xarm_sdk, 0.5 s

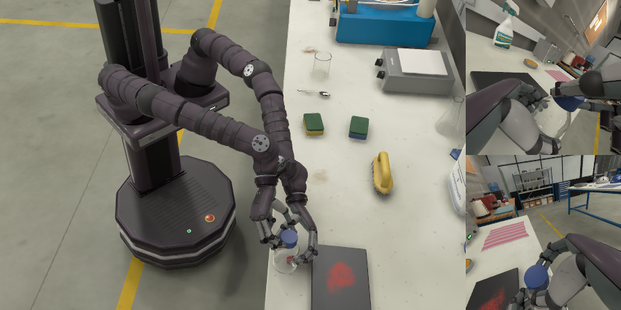R 885 -125 135, 69 14 -71, 19 -98 -1, 39, tips 15 10 140, 24 65 141, 6 64 141, -9 36 58, -23 35 52. L 889 -118 60, 26 -87 -42, -96 -29 0, 61, tips 16 -3 140, 21 -79 141, 4 -80 141, -12 -79 136, -28 -75 121. Camera 1390 -688 1209, -56 43 -71, 61 79 -1
right.set_servo_cartesian([884.7, -124.8, 135.2, -179.5, -44.8, 10.4])
right.set_gripper_position(292)
right.move_thumb(14.8, 10.2, 139.6)
right.move_index(24.1, 64.5, 141.0)
right.move_middle(6.5, 64.4, 140.5)
right.move_ring(-9.0, 35.7, 58.0)
right.move_little(-23.3, 35.0, 52.4)
left.set_servo_cartesian([888.5, -117.6, 59.9, 179.7, -65.0, -72.8])
left.set_gripper_position(458)
left.move_thumb(16.1, -3.0, 140.1)
left.move_index(20.8, -79.2, 141.0)
left.move_middle(4.3, -79.8, 140.6)
left.move_ring(-12.0, -79.1, 135.9)
left.move_little(-27.6, -74.9, 121.0)

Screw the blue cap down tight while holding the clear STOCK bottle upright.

right.set_servo_cartesian([882.6, -122.6, 135.2, -180.2, -44.6, -1.1])
right.set_gripper_position(182)
right.move_thumb(15.7, 29.2, 136.6)
right.move_index(22.8, 53.5, 136.7)
right.move_middle(6.1, 54.3, 136.6)
right.move_ring(-9.8, 36.7, 57.6)
right.move_little(-23.3, 34.9, 52.4)
left.set_servo_cartesian([888.3, -117.6, 59.6, 179.9, -64.9, -72.8])
left.set_gripper_position(346)
left.move_thumb(14.8, -31.8, 136.1)
left.move_index(20.0, -60.8, 137.3)
left.move_middle(4.6, -68.6, 137.6)
left.move_ring(-12.2, -74.2, 135.2)
left.move_little(-27.7, -74.7, 120.9)
